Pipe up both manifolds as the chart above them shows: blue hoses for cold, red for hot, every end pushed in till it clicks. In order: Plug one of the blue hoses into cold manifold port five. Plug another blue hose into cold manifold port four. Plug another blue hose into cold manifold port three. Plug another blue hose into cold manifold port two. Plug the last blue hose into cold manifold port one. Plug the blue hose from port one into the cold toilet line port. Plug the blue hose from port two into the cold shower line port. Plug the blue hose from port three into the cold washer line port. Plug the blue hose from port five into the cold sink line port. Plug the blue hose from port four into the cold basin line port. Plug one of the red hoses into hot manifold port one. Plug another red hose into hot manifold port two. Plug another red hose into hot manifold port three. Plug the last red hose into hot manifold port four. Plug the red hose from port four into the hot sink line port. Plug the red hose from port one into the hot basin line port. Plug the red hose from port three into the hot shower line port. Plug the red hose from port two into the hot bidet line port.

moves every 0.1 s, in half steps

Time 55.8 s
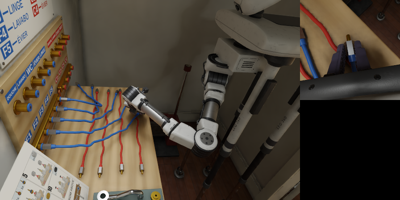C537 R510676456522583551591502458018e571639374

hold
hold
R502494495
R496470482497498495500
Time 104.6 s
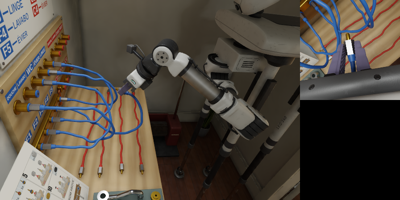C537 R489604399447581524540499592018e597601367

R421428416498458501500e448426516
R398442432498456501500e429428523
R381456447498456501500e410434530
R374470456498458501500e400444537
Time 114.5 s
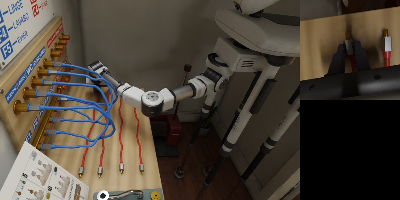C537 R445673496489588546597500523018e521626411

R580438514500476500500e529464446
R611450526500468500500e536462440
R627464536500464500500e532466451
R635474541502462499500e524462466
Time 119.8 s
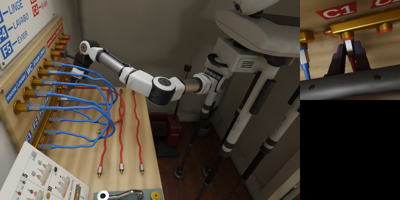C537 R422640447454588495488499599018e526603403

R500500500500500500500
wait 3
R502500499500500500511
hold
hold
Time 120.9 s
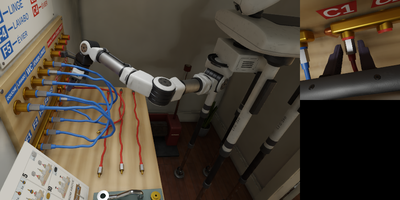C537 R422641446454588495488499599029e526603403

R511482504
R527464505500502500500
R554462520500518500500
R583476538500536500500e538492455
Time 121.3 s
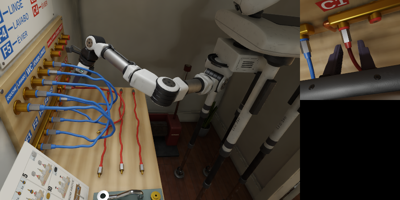C537 R430634450453588498496500600029e528601400

R601496553499552498500e545508447
R608508563499562498500e544522450
R601520571499568498500e534532461
R589524573500570500500e524538473
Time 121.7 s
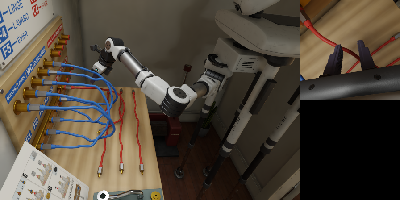C537 R451636463457588517538501592029e537604390

R575528572502570499500e513540485
R568530571501568497500
R554534570499568498500
R541540567500568500500
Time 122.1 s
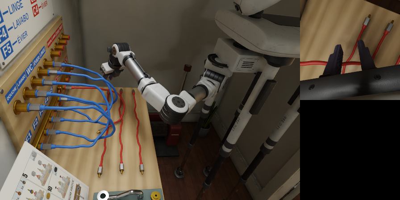C537 R464642477470588536577501563029e538612388

R521550561502568499500e475546526
R503558556501568497500e466544536
R491570551499560498500e460540546
R487584546500550500500e465546546
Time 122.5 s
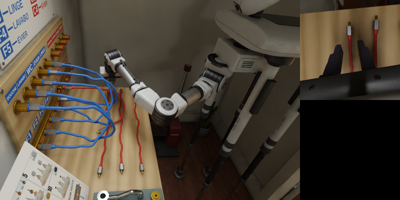C537 R464655488489589545597500523029e532622395

R490574534501534502500
R494556521501516502500
R498530510498504501500
hold
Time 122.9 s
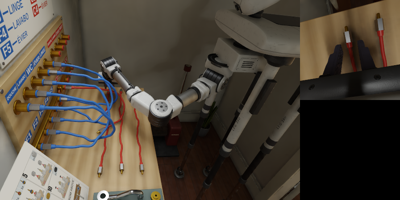C537 R463665493494588546599500512029e528628400

R500502500500500500500
hold
hold
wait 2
R497514508
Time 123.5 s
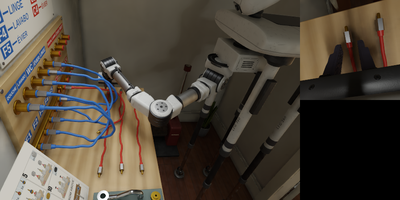C537 R463665492494588547599500512029e528629400

R493532517500502500500
R491546522
R491550522500502500500e491518518
R494544521
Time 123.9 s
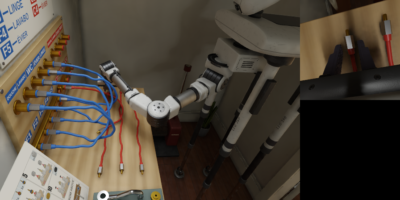C537 R462674496495588547599500511029e527632404

R498532514500500500471
R499518507
hold
hold
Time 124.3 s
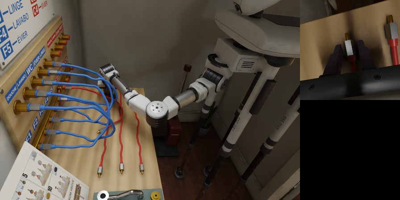C537 R461678498495588547599500511029e526634405

hold
hold
hold
hold
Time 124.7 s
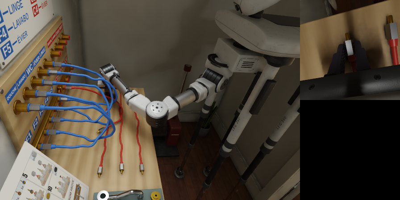C537 R461678498495588547599500511018e526634405

hold
hold
hold
hold
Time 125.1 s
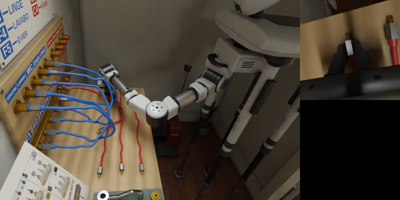C537 R461678498495588547599500511018e526634405

R502480495
R510456488500494500500
R542434491500478500500e521466461
R578428500500460500500
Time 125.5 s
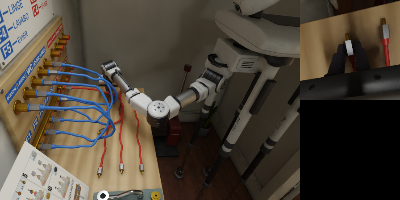C537 R465670497492588546598500517018e528631401

R606436513501446502500
R619448520500436500500
R624454527502434499500e508456485
R624456527502432499500
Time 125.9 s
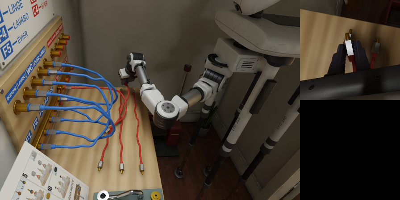C537 R485660500475588540586501552018e533623394

R612456519502432499500
R584458508500434500500
R509462482500442500500
R435468454500450500500e500472500
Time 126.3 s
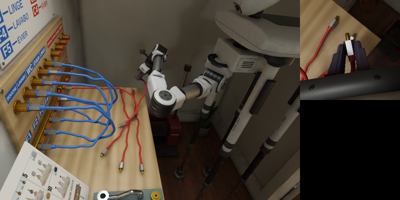C537 R503650501458588523549501587018e528613399

R388474434501458497500
R376478431500464500500e515484484
R371482431500468500500e510488488
R371480431500468500500e502484499
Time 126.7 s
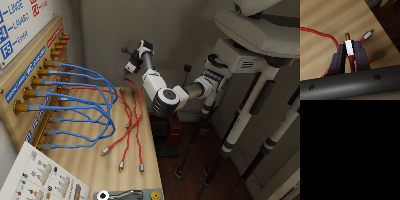C537 R479646488455589511524500597018e531611396

R370478430498468501500
R371480431499468503500
R369480432499470503500e481486525
R371482436501472502500e475486532
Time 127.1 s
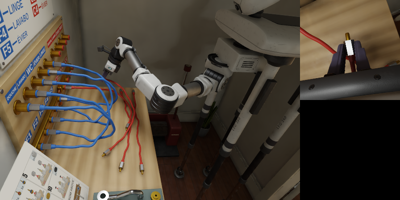C537 R452642473454589501501500600018e528608399

R383488448498476501500e472490538
R398496463498484501500e473490540
R421502478499492503500
R446502489
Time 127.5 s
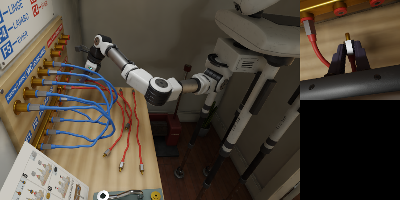C537 R431640464454589495488500599018e523606406

R472502498
R489500501
hold
hold
hold
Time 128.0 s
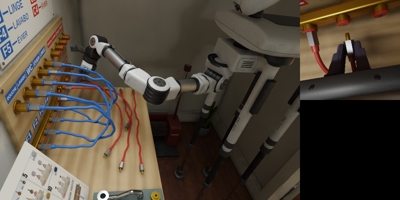C537 R428640464453588495488500599018e522606408

R490500498
R479500494
R476500496
R479500497
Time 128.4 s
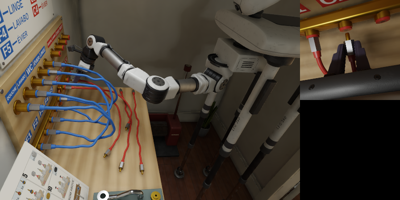C537 R425640463453588495489500599018e520606410

R481500498
R481500498
R479502499
R479504497
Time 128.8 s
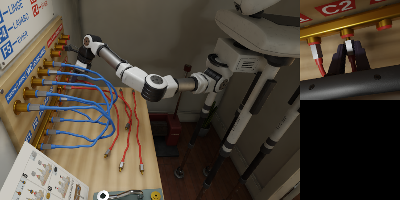C537 R421640463454589494488500599018e519607412

R477504498
R475504499
R481504498
hold
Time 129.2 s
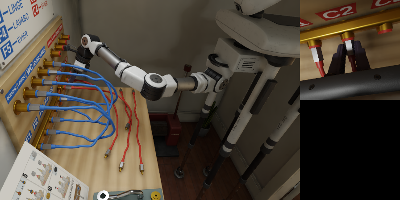C537 R420640463455589494488500599018e518607414

hold
R494502501
R503500501e507494488
R505500502
hold
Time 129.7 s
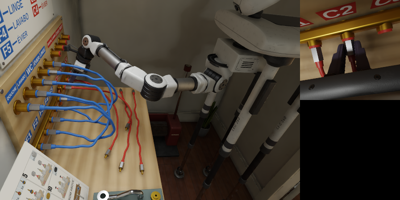C537 R420640463453588494488500599018e519606412

hold
R500498500500500500500
hold
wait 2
R503500501500500500511
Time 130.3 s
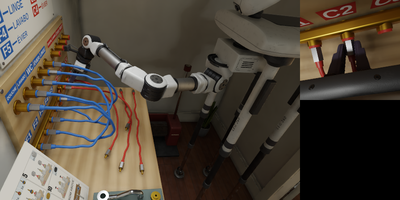C537 R420640463453588494488500599018e519606412

hold
hold
hold
R499498498
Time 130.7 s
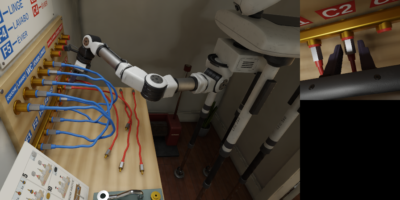C537 R420640463453588494488500599029e519606412

R509486500
R522468505500502500500
R545460516500514500500
R568464529499528498500
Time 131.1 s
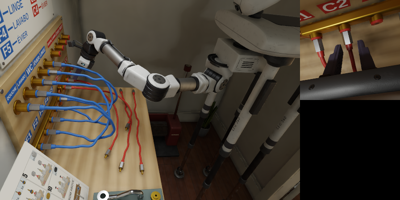C537 R427634465453588497495500600029e521604410

R585482543499544498500e532500451
R597498553500556500500e535512448
R602512555502562499500e534526450
R604522554501564497500e532536456
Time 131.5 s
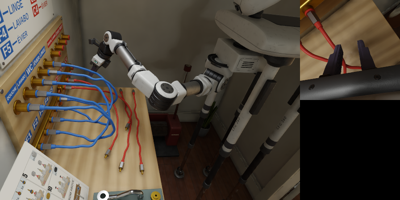C537 R447634475455588515533500594029e527606400

R604530554499564498500e527538465
R605532556499564498500e522544472
R600538554501564497500e520546477
R593546550501564497500
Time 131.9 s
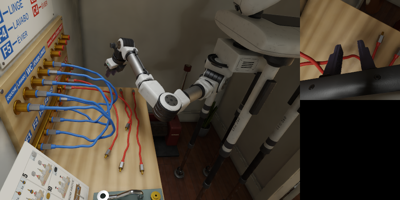C537 R468641486466588533571500571029e533614394

R584560546501564497500
R576570541499562498500
R558580536499554498500e507554501
R539588534500542500500e503552510
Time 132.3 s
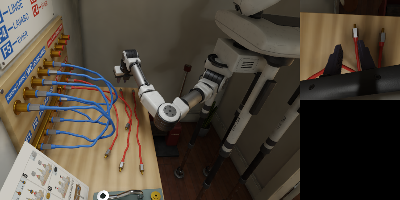C537 R481655494483588543593500536029e535626393

R521576525502524499500e503546510
R508554516502510499500e502532508
R501526506
R499510503
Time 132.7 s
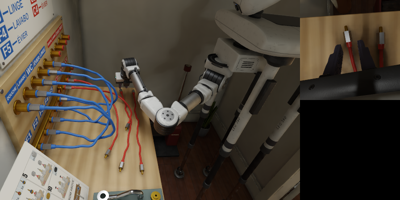C537 R483665498486588545596500529029e535633394

R500502500
hold
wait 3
R498498501
hold
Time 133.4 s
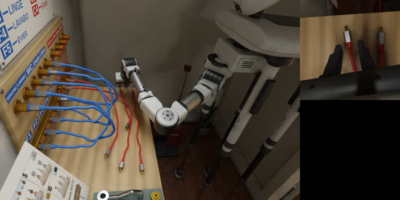C537 R483665498486588545596500529029e535633394

hold
hold
R495518507500502500500
R489534514499504498500
R487548520
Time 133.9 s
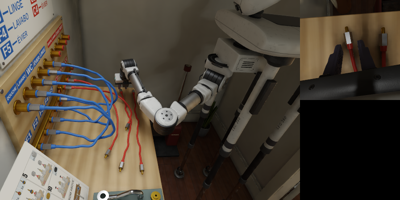C537 R482668499487588545596500528029e534635396

R488550521498502501500
R494546519
R496532515500500500471
R497518508500500500500
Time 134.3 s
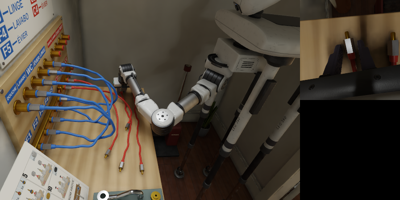C537 R480677503488589545596500527029e533639399

hold
hold
hold
hold
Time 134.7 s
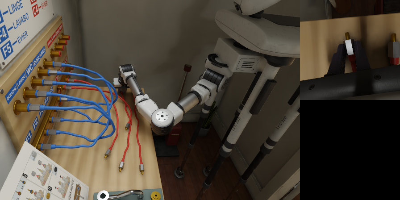C537 R480678503488589545596500527018e532639399

hold
hold
R501482493e500482491
R502458490500494500500
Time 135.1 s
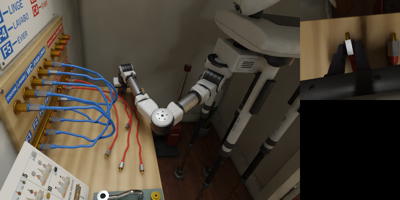C537 R480676502487589545596500527018e532638399

R505432496500478500500
R504424509500458500500
R503430525500444500500
R502442537500438500500e461450534
